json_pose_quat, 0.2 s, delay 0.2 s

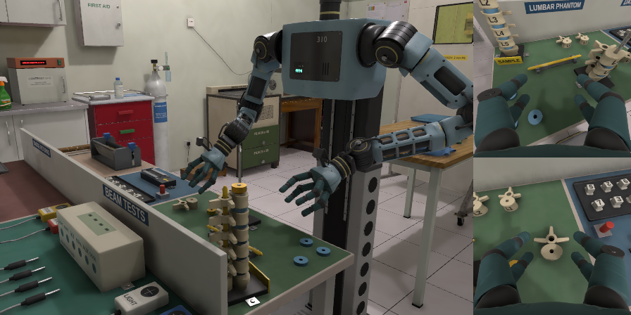R 433 -205 81, 71 -14 -69, -19 -98 0, 63, tips 19 -40 131, 19 39 131, -19 39 131, -19 -39 131. L 350 155 113, 81 -31 -50, -34 -94 2, 73, tips 19 44 131, 19 -45 131, -19 -45 131, -19 45 131. Base. Camera 1064 781 484, -61 -74 -26, -77 64 0
{"right": {"position": [0.433, -0.205, 0.081], "rotation": [0.037, 0.915, -0.088, 0.392], "gripper": 0.063, "thumb": [0.019, -0.040, 0.131], "index": [0.019, 0.039, 0.131], "middle": [-0.019, 0.039, 0.131], "ring": [-0.019, -0.039, 0.131]}, "left": {"position": [0.350, 0.155, 0.113], "rotation": [0.096, 0.853, -0.144, 0.493], "gripper": 0.073, "thumb": [0.019, 0.044, 0.131], "index": [0.019, -0.045, 0.131], "middle": [-0.019, -0.045, 0.131], "ring": [-0.019, 0.045, 0.131]}, "base": [0.000, 0.000, 0.000]}

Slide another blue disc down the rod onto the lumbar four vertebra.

{"right": {"position": [0.433, -0.206, 0.079], "rotation": [0.038, 0.915, -0.088, 0.391], "ring": [-0.019, -0.040, 0.131]}, "left": {"position": [0.348, 0.248, 0.073], "rotation": [0.172, 0.806, -0.269, 0.499], "thumb": [0.019, 0.045, 0.131]}}
